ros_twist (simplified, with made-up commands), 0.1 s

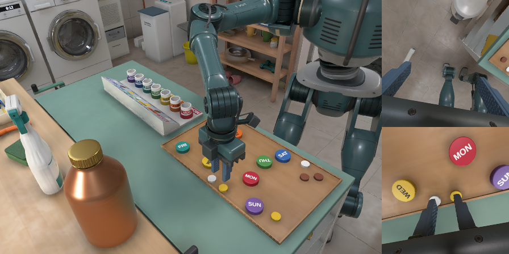R 572 -217 50, -1 0 -100, 42 91 -1, 29. L 446 243 235, 0 0 -100, 0 -100 0, 110. Base. Camera 1046 -31 596, -69 -38 -62, -45 89 -5

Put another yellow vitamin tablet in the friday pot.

right_twist: {linear: {x: 0.028, y: 0.031, z: -0.031}, angular: {x: 0.00, y: 0.00, z: 0.05}}
right_gripper: {position: 0.029}
left_twist: {linear: {x: 0.000, y: 0.000, z: 0.000}, angular: {x: 0.00, y: 0.00, z: 0.00}}
left_gripper: {position: 0.110}
cmd_vel: {linear: {x: 0.000, y: 0.000}, angular: {z: 0.00}}
